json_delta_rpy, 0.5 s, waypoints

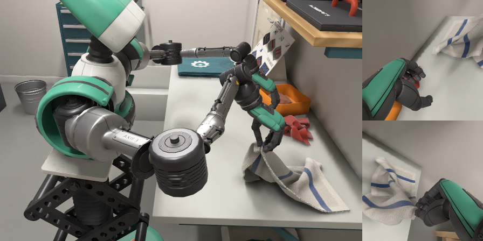R 524 -105 1014, 0 0 -100, 98 -21 0, 1, tips 16 32 124, 21 48 125, 3 47 126, -13 47 122, -28 49 109. L 582 207 963, 1 0 -100, -94 34 -1, 45, tips 15 -16 124, 21 -77 125, 4 -77 125, -12 -77 121, -28 -80 109. Base. Camera 291 -841 1520, -1 86 -51, 100 2 2

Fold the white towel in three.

{"right": {"position": {"x": -30.2, "y": -23.7, "z": 10.3}, "rotation": {"roll": 0.3, "pitch": 0.2, "yaw": 11.5}, "grip": 0.00, "thumb": {"thumb_x": 4.9, "thumb_y": 43.6, "thumb_z": -23.6}, "index": {"index_x": -4.0, "index_y": -24.7, "index_z": -13.7}, "middle": {"middle_x": 2.1, "middle_y": -12.3, "middle_z": -7.0}, "ring": {"ring_x": 0.0, "ring_y": 0.8, "ring_z": 0.0}, "little": {"little_x": 0.1, "little_y": 0.8, "little_z": -0.1}}, "left": {"position": {"x": -0.2, "y": -0.2, "z": -0.3}, "rotation": {"roll": 0.1, "pitch": 0.0, "yaw": 0.0}, "grip": 0.48, "thumb": {"thumb_x": -0.1, "thumb_y": -0.1, "thumb_z": 0.3}, "index": {"index_x": 0.2, "index_y": -0.9, "index_z": 0.0}, "middle": {"middle_x": 0.0, "middle_y": -0.7, "middle_z": -0.8}, "ring": {"ring_x": 0.0, "ring_y": -0.1, "ring_z": 0.0}, "little": {"little_x": 0.6, "little_y": -0.2, "little_z": -0.1}}, "base": {"forward": 0.0, "left": 0.1, "turn_left": 0.0}}
